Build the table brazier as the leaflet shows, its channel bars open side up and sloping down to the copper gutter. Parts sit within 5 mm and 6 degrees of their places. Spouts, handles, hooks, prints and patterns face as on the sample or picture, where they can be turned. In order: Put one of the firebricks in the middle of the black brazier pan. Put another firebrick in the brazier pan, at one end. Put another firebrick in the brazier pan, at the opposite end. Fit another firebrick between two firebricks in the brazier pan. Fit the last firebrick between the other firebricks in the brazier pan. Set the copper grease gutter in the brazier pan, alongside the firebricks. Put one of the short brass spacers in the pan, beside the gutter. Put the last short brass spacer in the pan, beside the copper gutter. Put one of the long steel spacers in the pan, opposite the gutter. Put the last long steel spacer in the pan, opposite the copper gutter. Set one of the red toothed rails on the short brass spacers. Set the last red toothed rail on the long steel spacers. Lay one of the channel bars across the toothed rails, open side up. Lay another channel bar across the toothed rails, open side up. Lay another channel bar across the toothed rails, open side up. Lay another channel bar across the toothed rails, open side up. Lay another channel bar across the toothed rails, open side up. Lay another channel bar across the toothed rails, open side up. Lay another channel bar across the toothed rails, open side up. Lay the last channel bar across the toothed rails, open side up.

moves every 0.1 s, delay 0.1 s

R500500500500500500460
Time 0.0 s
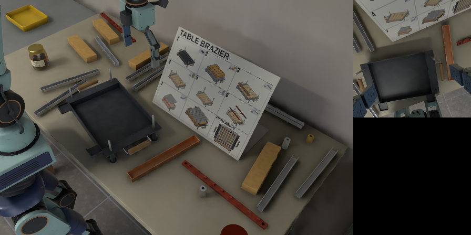C547 R473661467500600500563500423138e392580434

R504500504500501500460
R509499509499503499460
R515498514498508498460
R518498517498514497464
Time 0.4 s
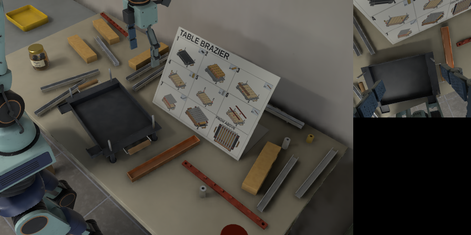C547 R476661469501600499560498420105e394580436

R519498518498517496500
R519498518498517495500
R519497518498518495500
R518498517499518495500
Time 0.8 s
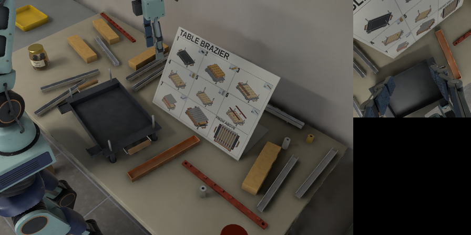C547 R484660477506600494538492408076e399584444

R518498517499517494500
R518497517499517494500
R519497518499518494500
R519498517499517494500
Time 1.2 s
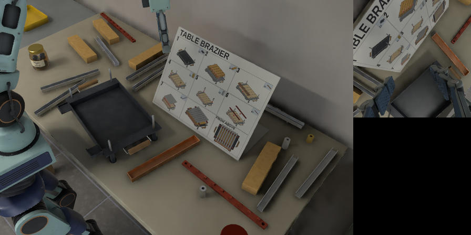C547 R492658485512599490511488401076e404589453

R518498517500517494500
R518498517500517494500
R519498517500517493500
R519498518500517493500
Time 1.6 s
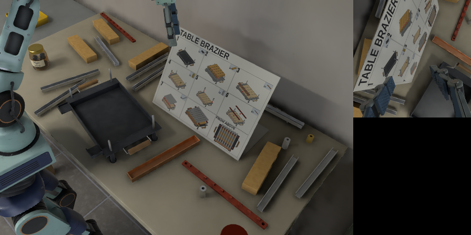C547 R501657492517597485483488402076e410597462

R518497517501517493500
R519498518501517493500
R518498517501513494500
R516498515501507496500
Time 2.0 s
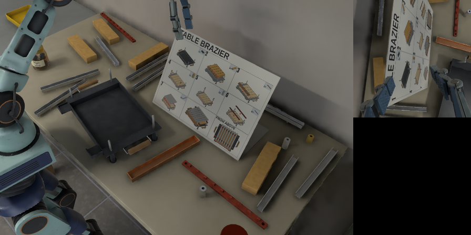C547 R509656500523595480458491410076e418607469

R511498509501503498500
R505500504
hold
hold
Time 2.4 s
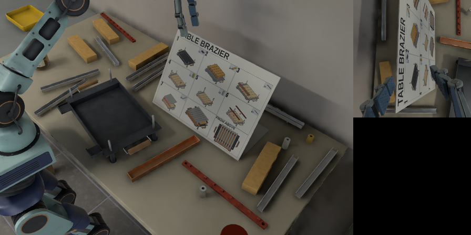C547 R513656503524595480454493412076e426616470

hold
B503500506
B510501521
B518503536
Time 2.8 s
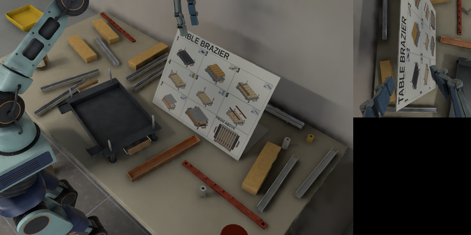C547 R512655505525595481455494411076e426616471

B521504543
B519503539
B511501523
hold
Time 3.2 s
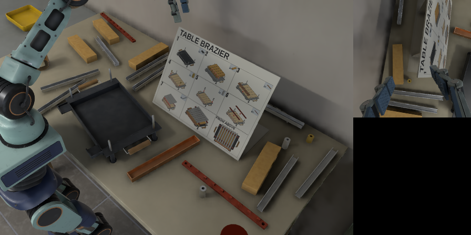C547 R505656529527595483466493406076e424616483

hold
hold
hold
hold
hold
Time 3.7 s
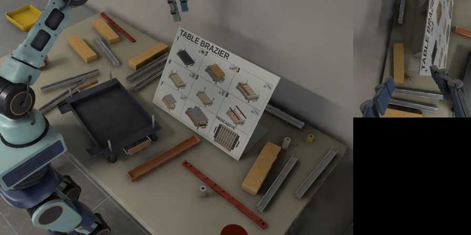C547 R505656528527595483466493406076e424616484

R496505505
R492512512
R486520521500502499500
R482527528500503499500
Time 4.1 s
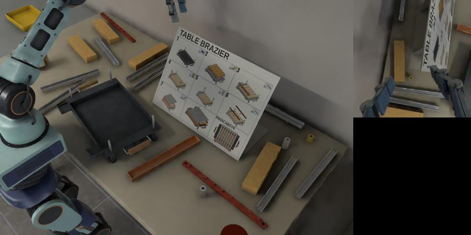C547 R503659532527595483466493406076e422616486

R481534532500504498500
R483538532501504498500
R486541530501504498500
R490544527501504498500
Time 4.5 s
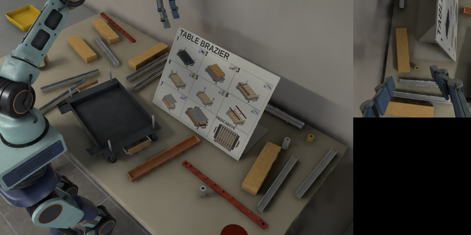C547 R495674545528594482460495409076e417622493

R499544520501504498500
R507544513501504499500
R519541501501504499500
R528537492502504498500
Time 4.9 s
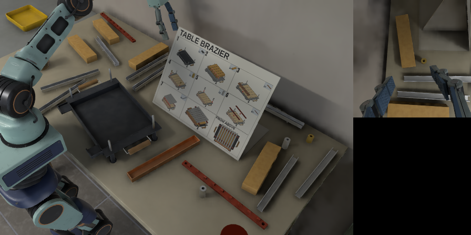C547 R496694553529594481454496411076e419634498

R534535485502504498500
R536533482501504498500
R535533483501503498500
R530532485501502498500
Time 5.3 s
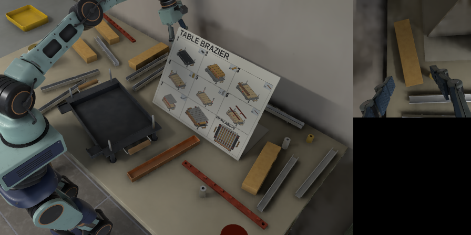C547 R510709546531593480448499415076e426642497

R519525491
R510518496
R504509499
hold
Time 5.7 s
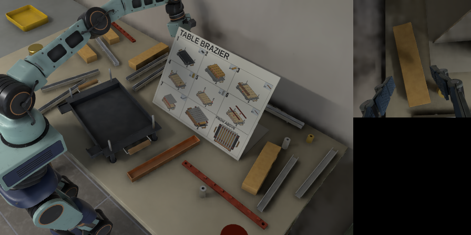C547 R518719542532593480447500415076e432649496

hold
hold
R500500500500501500500
R503503497502501501488
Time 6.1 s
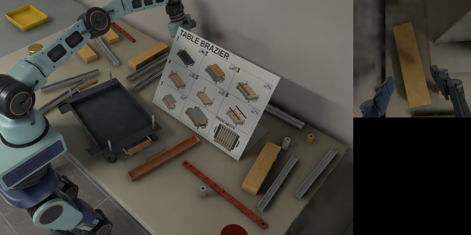C547 R518719542532593480447500415076e432649496

R509507493505501503500
R512511491507501505500
R513518492509500506500
R511520494508500504500
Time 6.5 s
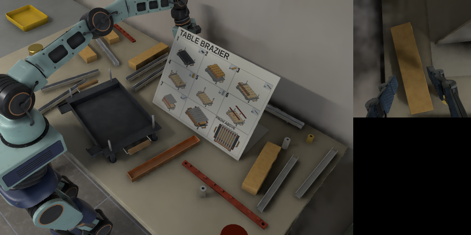C547 R522723539527596487446504416064e435648493

R507515497
R502510499
R500504500500500500500
R500500500
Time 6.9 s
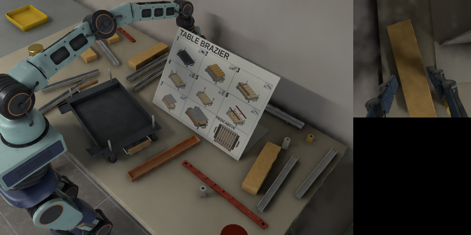C547 R524729538524597493446507416064e437649491

R500500500500500500476
hold
hold
hold
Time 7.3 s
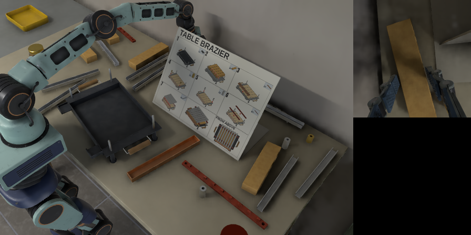C547 R524729538524597493446507416053e437649491

hold
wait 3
R501493500
R500484500
R501471500500500500500
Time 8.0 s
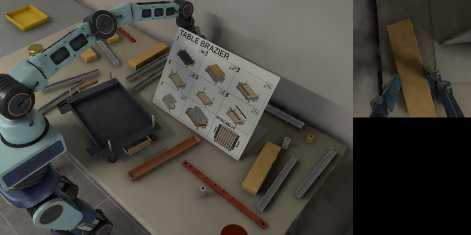C547 R524729538524597492445507416053e438649491

R500461500
R500458500
R499460500
R500470500
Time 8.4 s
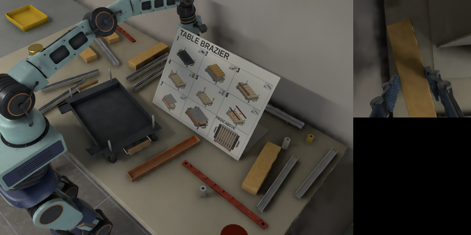C547 R524715538523597492445507416053e438645489

R500480500
R500490500
hold
hold
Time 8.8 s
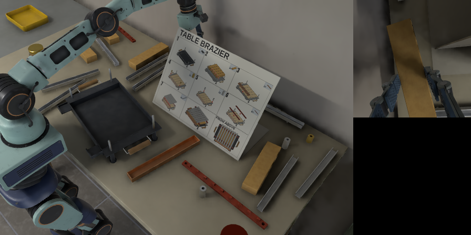C547 R524706538524597492445507417053e440644487

hold
hold
B500502500
B500507500
B500512500
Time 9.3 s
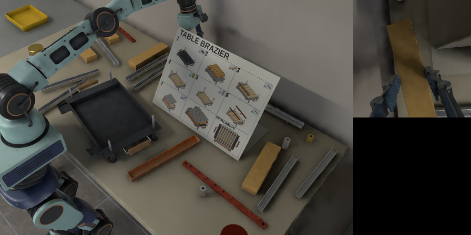C547 R524706538524597492445507417053e440644487

B500516500
B500520500
B501524500
B501528500
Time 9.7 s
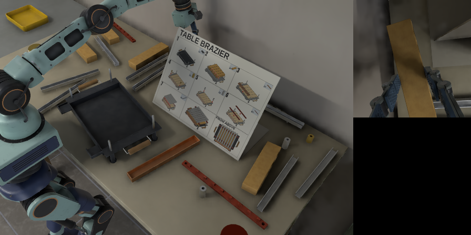C547 R518706544524597492445507417053e435644492

B501531500
B500532500
B501534500
B501536500
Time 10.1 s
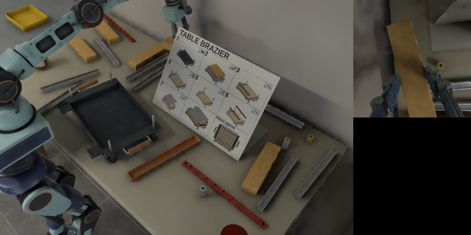C547 R508706553524597492445507417053e426644501

B501537500
B500537500
B501536500
B501535500
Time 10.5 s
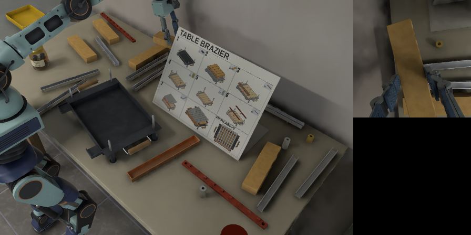C547 R497706565524597492445507416053e414644512

B501534500
B500532501
B500529501
B501526500
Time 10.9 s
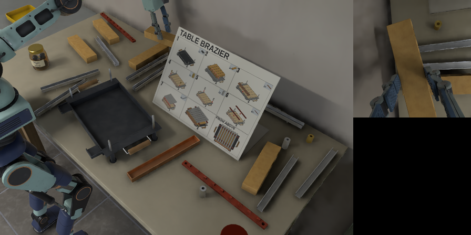C547 R486706575524597492446507416053e403644523

B501522500
B500517500
B500513500
B500509500
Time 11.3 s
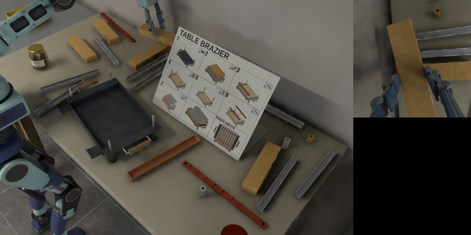C547 R480706581524597492445507416053e396644530

B500505500
hold
hold
R499490497
